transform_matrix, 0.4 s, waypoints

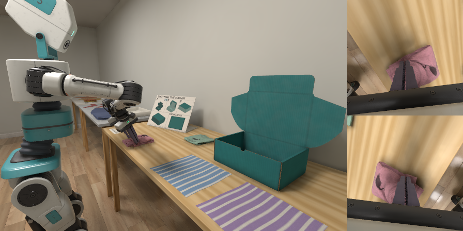R 461 -43 36, 42 11 -90, -87 -24 -43, 3. L 457 77 37, 42 -9 -90, 88 -20 43, 4. Base. Camera 101 -1043 405, 52 83 -20, 84 -54 0
right matrix: 0.260 -0.870 0.419 0.461 -0.966 -0.237 0.106 -0.043 0.007 -0.432 -0.902 0.036; gripper: 0.003
left matrix: 0.221 0.879 0.423 0.457 0.975 -0.202 -0.089 0.077 0.008 0.432 -0.902 0.037; gripper: 0.004
base: 0.000 0.000 0.000

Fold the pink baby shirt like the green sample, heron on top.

right matrix: 0.268 -0.868 0.418 0.454 -0.963 -0.244 0.110 -0.044 0.007 -0.432 -0.902 0.033; gripper: 0.000
left matrix: 0.220 0.878 0.425 0.449 0.975 -0.199 -0.096 0.081 0.000 0.436 -0.900 0.033; gripper: 0.006
